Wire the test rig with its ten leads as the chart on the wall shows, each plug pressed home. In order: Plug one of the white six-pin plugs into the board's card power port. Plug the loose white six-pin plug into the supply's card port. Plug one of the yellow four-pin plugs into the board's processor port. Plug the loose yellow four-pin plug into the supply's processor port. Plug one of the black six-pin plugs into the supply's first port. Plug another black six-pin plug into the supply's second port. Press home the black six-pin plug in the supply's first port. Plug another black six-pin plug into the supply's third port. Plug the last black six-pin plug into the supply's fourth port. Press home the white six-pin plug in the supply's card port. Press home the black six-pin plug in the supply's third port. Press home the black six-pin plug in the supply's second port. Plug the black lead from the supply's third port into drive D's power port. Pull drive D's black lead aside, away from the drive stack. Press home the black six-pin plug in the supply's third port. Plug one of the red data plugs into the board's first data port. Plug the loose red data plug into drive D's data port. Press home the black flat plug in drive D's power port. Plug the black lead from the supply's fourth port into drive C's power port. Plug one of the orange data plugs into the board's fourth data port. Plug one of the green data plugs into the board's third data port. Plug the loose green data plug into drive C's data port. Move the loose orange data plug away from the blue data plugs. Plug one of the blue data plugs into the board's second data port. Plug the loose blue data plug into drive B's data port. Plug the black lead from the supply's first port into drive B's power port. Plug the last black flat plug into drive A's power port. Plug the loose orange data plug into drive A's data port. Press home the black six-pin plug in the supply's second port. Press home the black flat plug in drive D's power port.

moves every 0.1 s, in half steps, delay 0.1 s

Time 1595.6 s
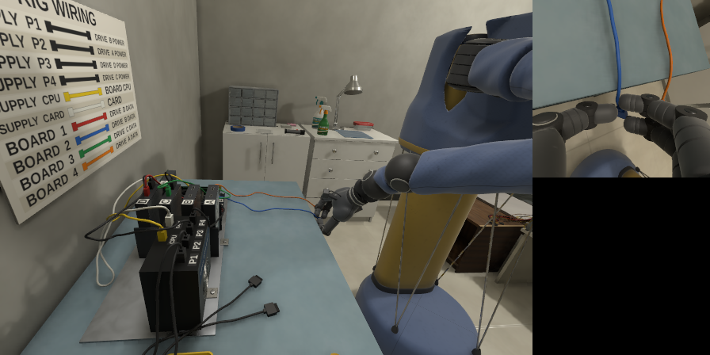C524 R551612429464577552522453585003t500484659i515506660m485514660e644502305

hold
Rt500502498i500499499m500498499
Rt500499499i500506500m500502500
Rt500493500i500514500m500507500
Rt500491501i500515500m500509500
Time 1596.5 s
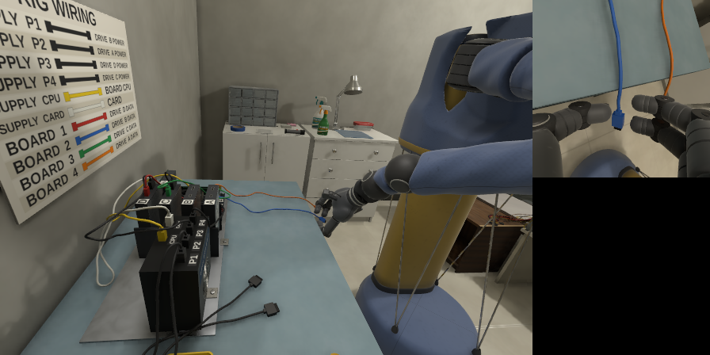C524 R551613429464577552522453585024t500476658i515522660m485523660e644502305

hold
hold
hold
hold
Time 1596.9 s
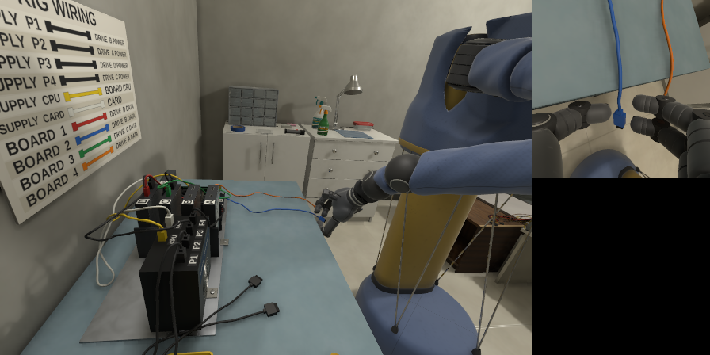C524 R551613429464577552522453585024t500476658i515523660m485523660e644502305

hold
hold
R500496500507496502500
R496496499516490502500
R496496496518486502500
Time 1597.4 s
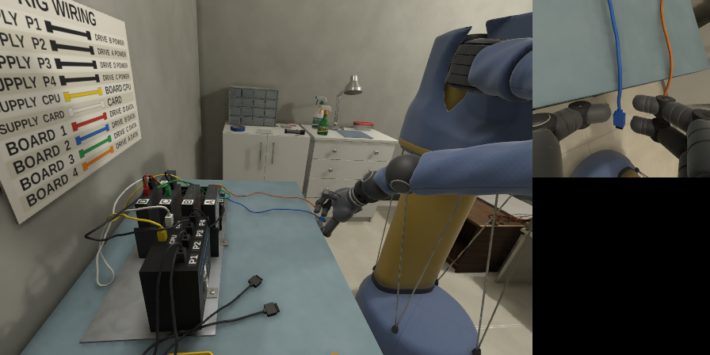C524 R550612429463576554521451584024t500476658i515523660m485523660e646503305

R497494497518488502500
R499496499513492502500
hold
hold
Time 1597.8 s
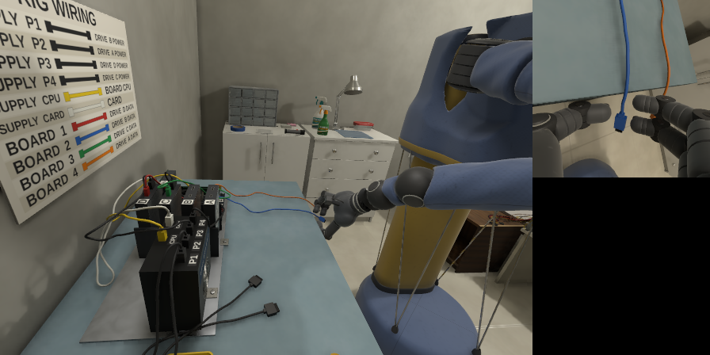C524 R549612428458569559515441579024t500476658i515523660m485523660e656509306

hold
Rt500505500i500496500m500496500
Ri500495500m500495500
Rt500505500i500495500m500495500
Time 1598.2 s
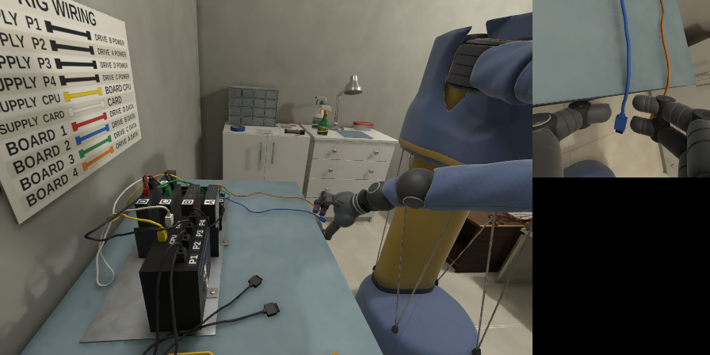C524 R549612428458569559515441579023t500477659i515522660m485522660e657510306

Rt500503500i500495500m500495500
Rt500503500i500495500m500495500
Rt500503500i500495500m500495500
Rt500498500i500495500m500499500
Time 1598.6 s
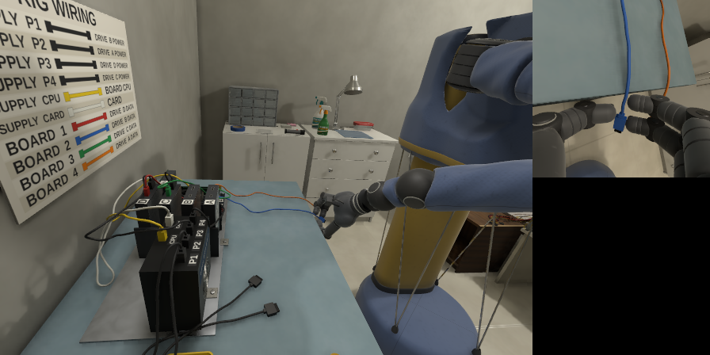C524 R549612428458569559515441579011t500482659i515516660m485516660e657510306

Ri500495500m500501500
Ri500495500
Ri500495500
Ri500494500
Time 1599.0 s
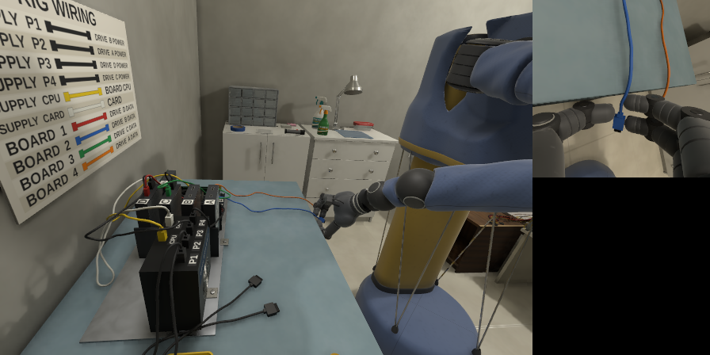C524 R549612428458569559515441579010t500480659i515511660m485516661e657510306

Ri500494500
Ri500494499
Rt500505498i500497497m500496498
Rt500509496i500495496m500493497
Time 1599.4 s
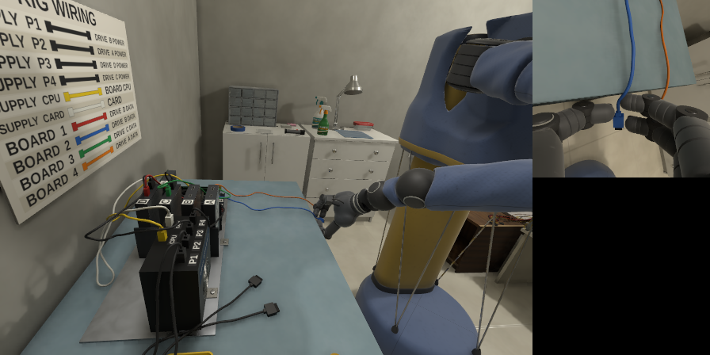C524 R549612428458569559515441579009t500480659i515507661m485516661e657510306

Rt500511495i500493495m500492496
Rt500506498i500496498m500495498
Rt500505498i500496498m500494498
Rt500506497i500495498
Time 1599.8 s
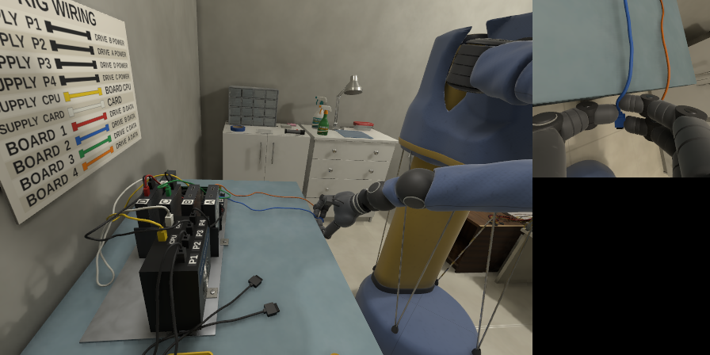C524 R549612428458569559515441579002t500485657i515505659m485514660e657510306

Rm500493497
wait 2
Rt500503498i500500499m500496498
Rt500497500i500509500m500503499
Rt500493501i500516501m500507500
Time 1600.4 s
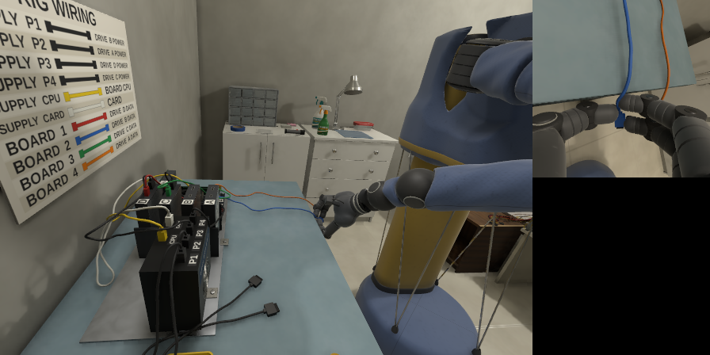C524 R549612428458569559515441579003t500485658i515505659m485514660e657510306

Rt500492501i500515501m500507500
hold
Rt500498500i500503500m500502500
hold
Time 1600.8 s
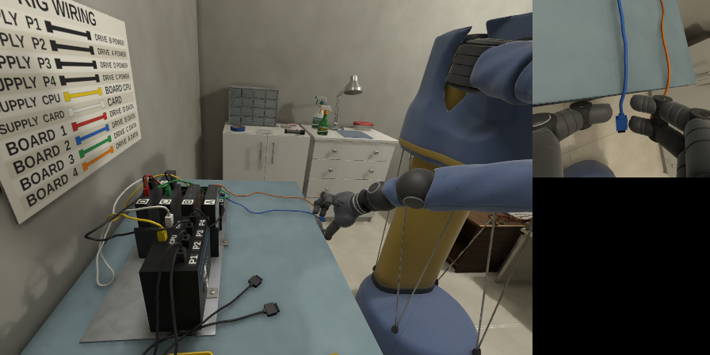C524 R549612428458569559515441579022t500477658i515521660m485521660e657510306

hold
hold
R503496503
hold
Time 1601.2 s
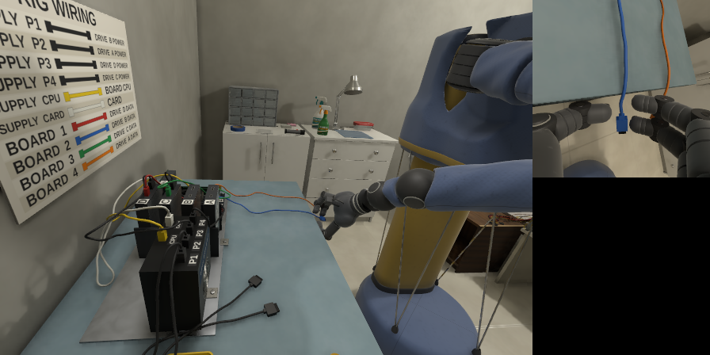C524 R549612428458569559515441579023t500477658i515522660m485522660e657510306

hold
R501498501
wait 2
R501496501
R500494500
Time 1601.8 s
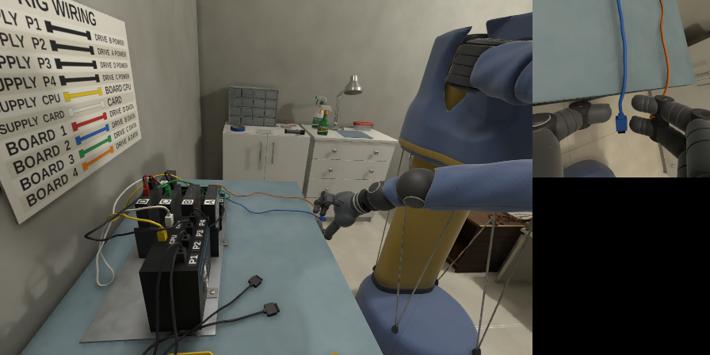C524 R549612428458569559515441579023t500477658i515522660m485522660e657510306

hold
hold
hold
Rt500506500i500495500m500495500
hold
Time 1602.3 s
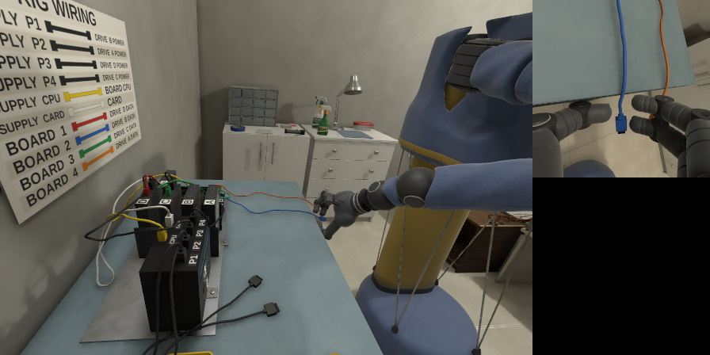C524 R549611428458569559515441579022t500477658i515521660m485522660e657509306

Rt500505500i500495500m500495500
Rt500503500i500495500m500495500
Rt500502500i500495500m500495500
Rt500498500i500495500m500499500
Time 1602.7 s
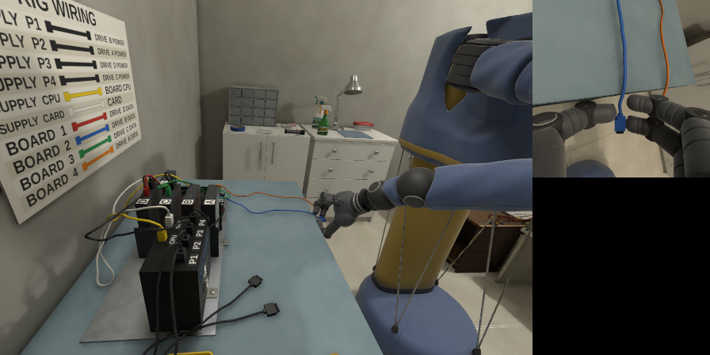C524 R549611428458569559515441579010t500483659i515515660m485516660e657509306

Ri500495500
Ri500495500
Rt500502499i500499499m500498499
Rt500505498i500499498m500496498
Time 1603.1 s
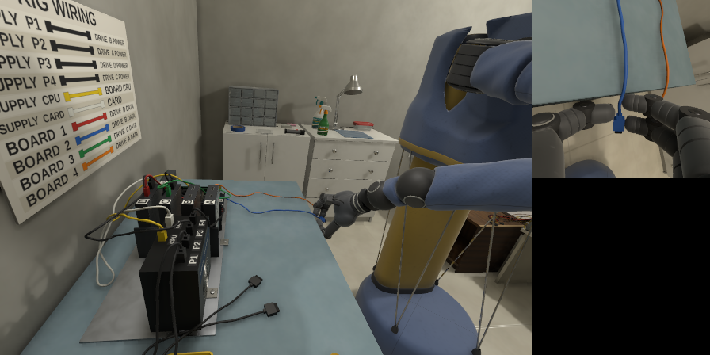C524 R549611428458569559515441579009t500481659i515509660m485515660e657509306

Rt500506498i500498498m500494498
Ri500498499m500496498
hold
Rm500495498
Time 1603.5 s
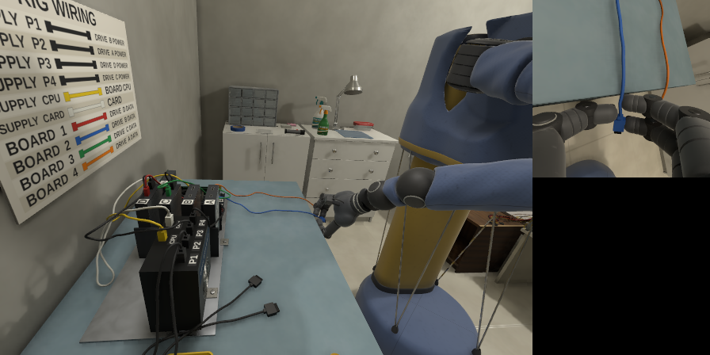C524 R549611428458569559515441579005t500484658i515508659m485514660e657509306

Rt500504498i500498499
hold
Rt500505498
R501494504492502497500i500498499
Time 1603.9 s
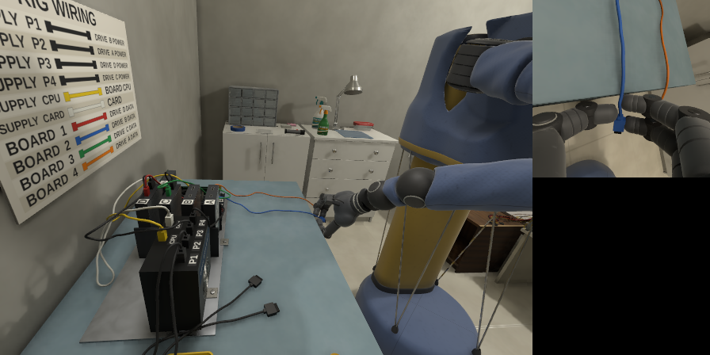C524 R549611428458569559515441579004t500484658i515508659m485514660e657509306

R501486504479506490500m500494498
R500480506470506487500t500505497i500497499e374414494
R500480506466506485500t500506497m500493497e356404501
R500480506465506484500t500507497i500496499m500492497e350416512
